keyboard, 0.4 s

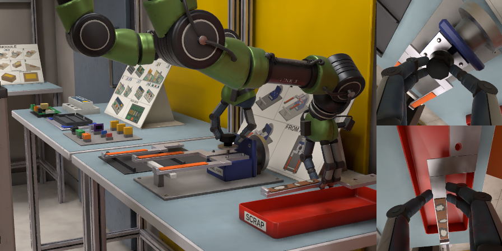R 282 359 1270, 4 100 -2, 45 -4 -89, 20, tips 0 -19 144, 12 18 146, -12 18 146. L 104 323 1565, -21 97 9, 89 23 -39, 35, tips 0 26 144, 12 -26 146, -12 -26 146. Base. Camera 439, 0 18 98, 100 1 0

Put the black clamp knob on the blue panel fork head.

R> x15 L> f10 x15
